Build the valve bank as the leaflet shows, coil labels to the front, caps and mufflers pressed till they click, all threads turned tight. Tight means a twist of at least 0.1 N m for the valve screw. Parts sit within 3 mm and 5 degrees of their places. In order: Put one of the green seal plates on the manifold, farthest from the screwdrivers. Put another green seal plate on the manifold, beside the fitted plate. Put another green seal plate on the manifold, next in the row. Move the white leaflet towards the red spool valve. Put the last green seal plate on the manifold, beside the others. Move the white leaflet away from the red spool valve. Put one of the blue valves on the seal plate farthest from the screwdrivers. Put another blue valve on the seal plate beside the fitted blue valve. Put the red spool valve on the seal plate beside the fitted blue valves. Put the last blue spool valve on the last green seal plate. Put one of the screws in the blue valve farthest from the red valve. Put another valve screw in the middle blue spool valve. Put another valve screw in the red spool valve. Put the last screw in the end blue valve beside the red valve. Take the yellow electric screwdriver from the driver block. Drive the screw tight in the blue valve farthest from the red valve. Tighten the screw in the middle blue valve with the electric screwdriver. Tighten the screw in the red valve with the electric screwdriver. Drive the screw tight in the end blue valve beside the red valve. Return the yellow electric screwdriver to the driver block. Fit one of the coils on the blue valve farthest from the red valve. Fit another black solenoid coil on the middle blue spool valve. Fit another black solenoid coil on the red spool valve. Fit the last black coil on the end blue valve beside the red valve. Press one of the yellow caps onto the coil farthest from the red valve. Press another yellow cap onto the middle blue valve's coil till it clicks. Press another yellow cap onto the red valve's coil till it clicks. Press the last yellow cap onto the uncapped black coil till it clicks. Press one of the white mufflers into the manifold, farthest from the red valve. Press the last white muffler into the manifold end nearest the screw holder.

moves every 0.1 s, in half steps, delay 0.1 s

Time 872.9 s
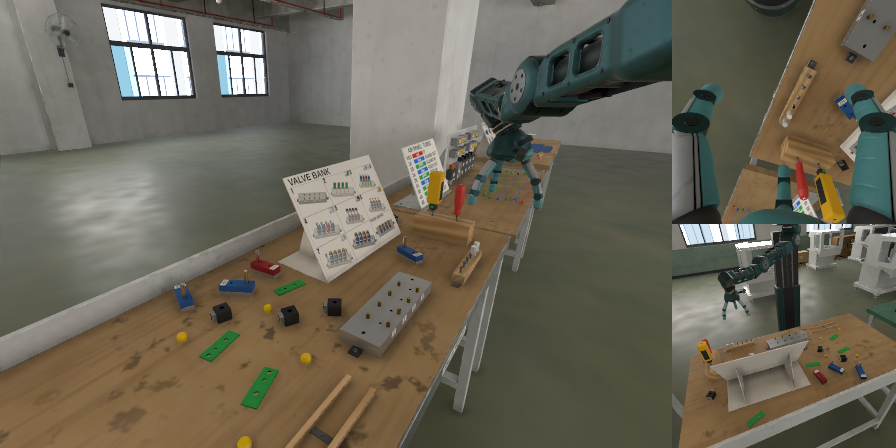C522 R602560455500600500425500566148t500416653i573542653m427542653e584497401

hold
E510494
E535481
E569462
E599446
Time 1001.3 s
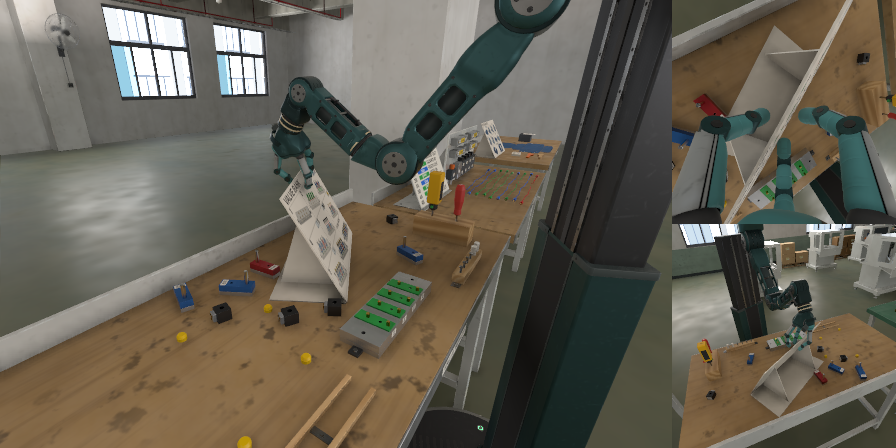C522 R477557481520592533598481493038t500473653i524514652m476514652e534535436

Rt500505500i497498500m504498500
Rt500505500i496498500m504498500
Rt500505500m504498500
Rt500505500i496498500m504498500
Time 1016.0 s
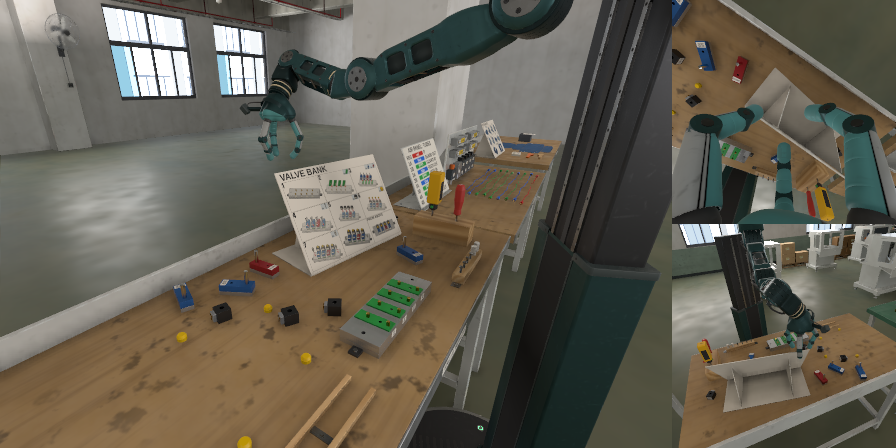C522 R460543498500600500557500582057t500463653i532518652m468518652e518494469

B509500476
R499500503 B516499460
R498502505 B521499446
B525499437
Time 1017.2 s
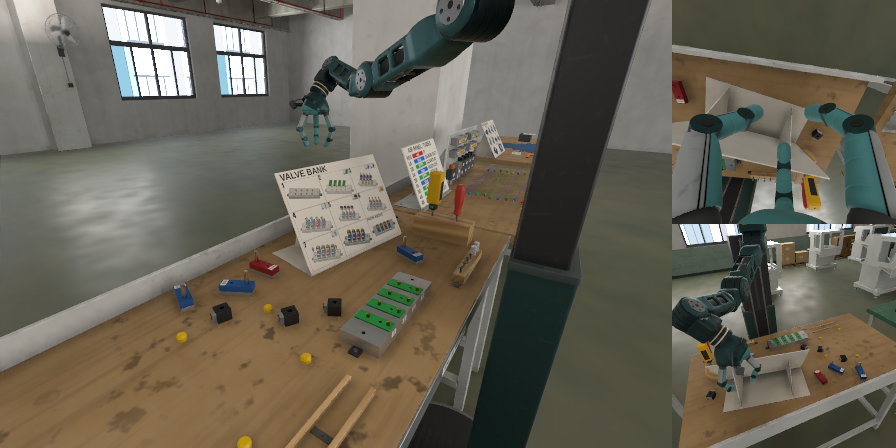C522 R484543554500600500585500553057t500463653i532518652m468518652e527494504

hold
hold
hold
hold
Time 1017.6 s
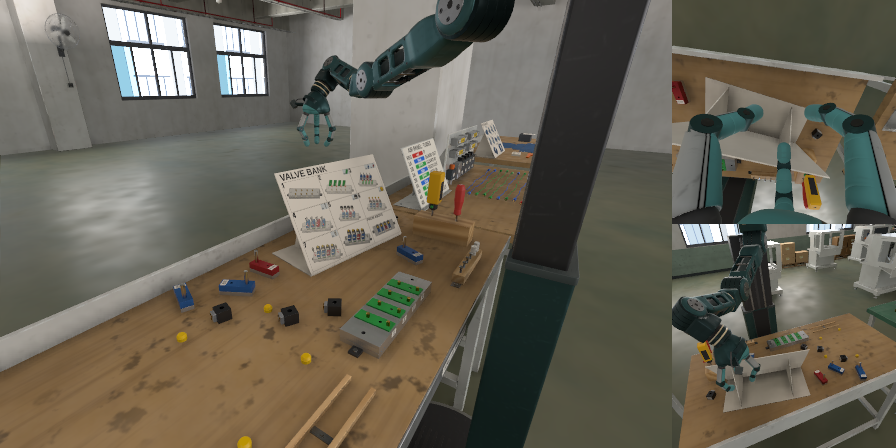C522 R484542553500600500585500553057t500463653i532518652m468518652e526494504

R485510487507486504500
R467520467515468507500
R449532446528450513500
R435538435541438519500
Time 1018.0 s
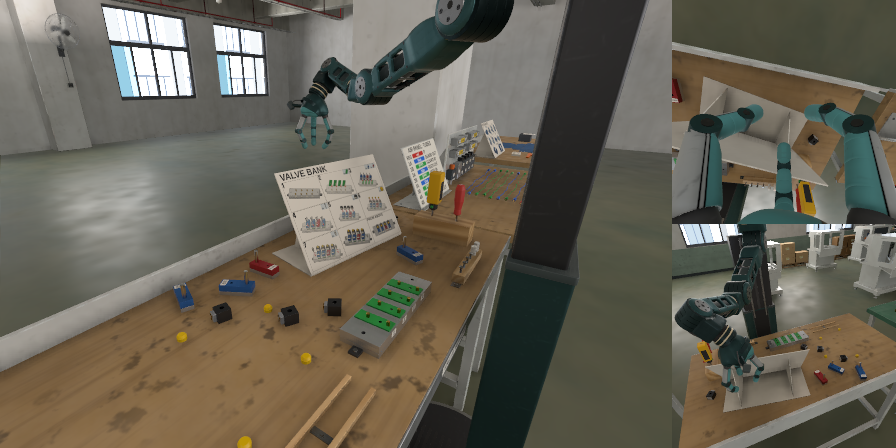C522 R480545551497600505578499562057t500463653i532518652m468518652e525500501

R425546437545428515500
R420548449546420505500
R420544462541414495500
R425538471537412487500
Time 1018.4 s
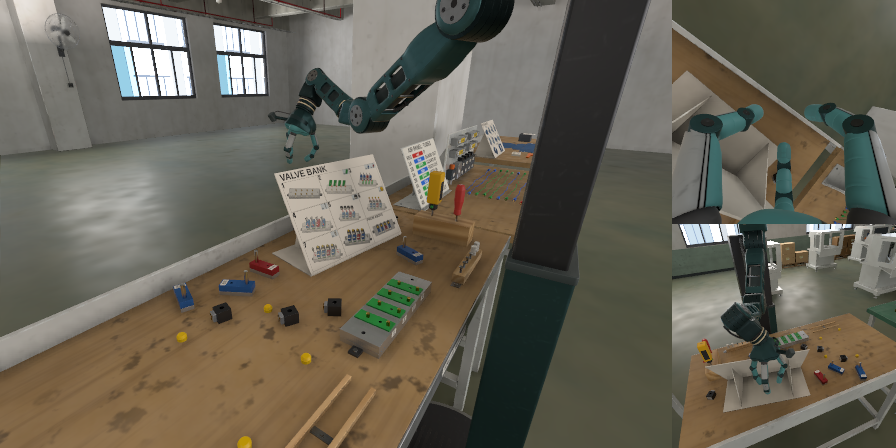C522 R464554539478593530537479590057t500463653i532518652m468518652e521516487

R431526476535410483500
R438514477533410483500
R447500473533410486500
R453490471532410487500
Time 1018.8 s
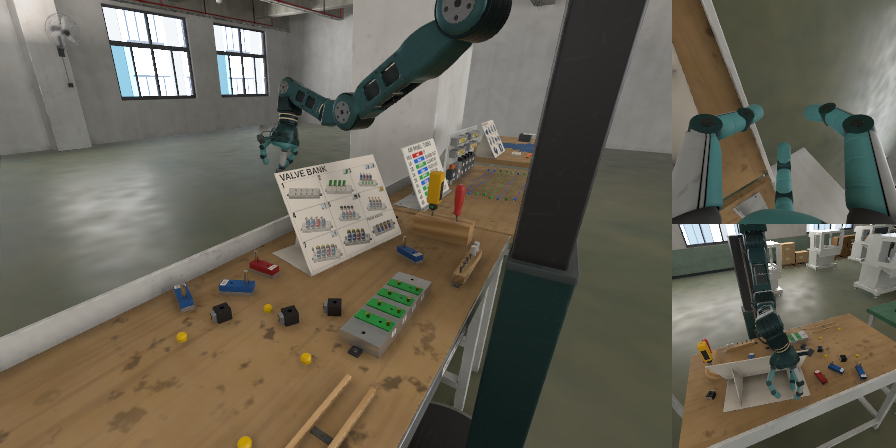C522 R449560534465587535472455585057t500463653i532518652m468518652e510512482

R459486468530410486500
R463484461530408483500
R467486449528408479500
R472490437526410475500
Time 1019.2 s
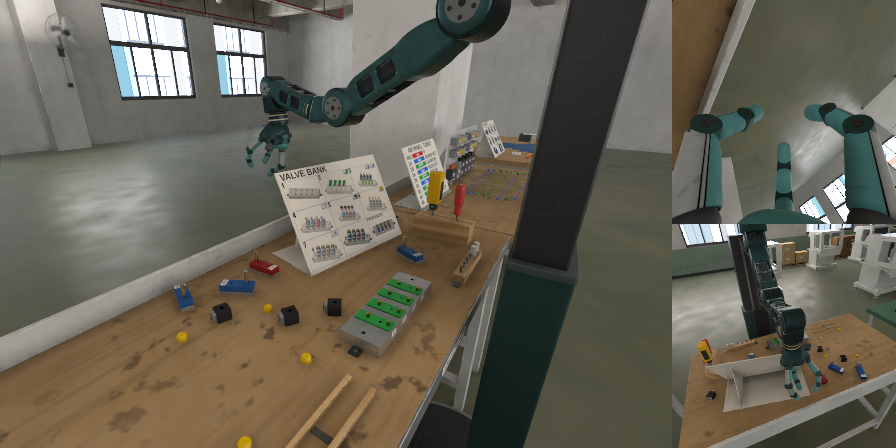C522 R440557526453584526424446535057t500463653i532518652m468518652e504510476

R478496424524412471500
R482500412523412467500
R489506402518412463500
R491512393515412460500
